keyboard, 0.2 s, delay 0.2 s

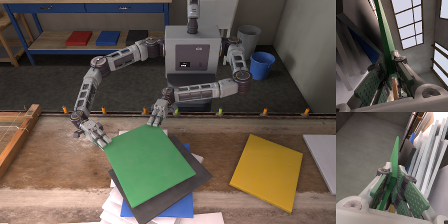R -285 818 652, 71 -5 -70, 3 100 -5, 10. L -81 818 766, -32 -3 -95, -2 -100 4, 10. Camera 1000, -1 69 72, 100 1 0

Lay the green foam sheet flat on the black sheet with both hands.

R> d12 f3 s18 q1 x5 L> d8 f3 s11 q1 x5
